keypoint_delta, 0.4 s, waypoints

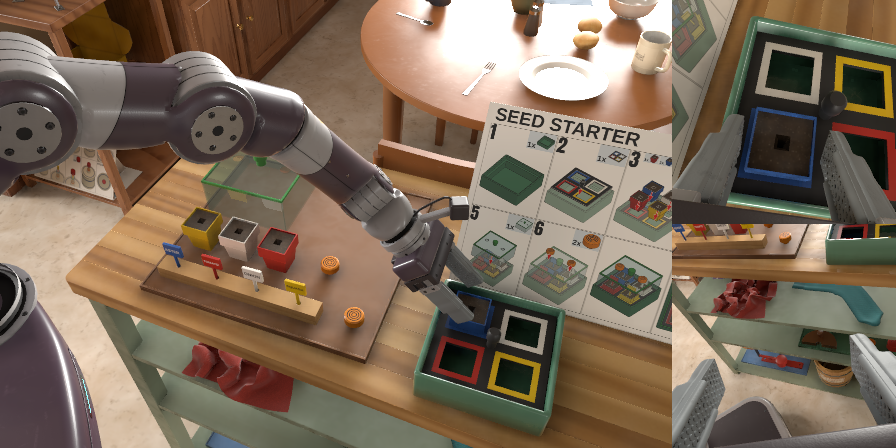R -21 585 66, -1 50 86, 100 4 -1, 94. L 162 676 523, 65 72 -25, -36 0 -93, 59. Base. Camera 1609, -3 71 71, 100 4 0

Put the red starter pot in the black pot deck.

R499500500 L379478563491505496495505504 B500500500
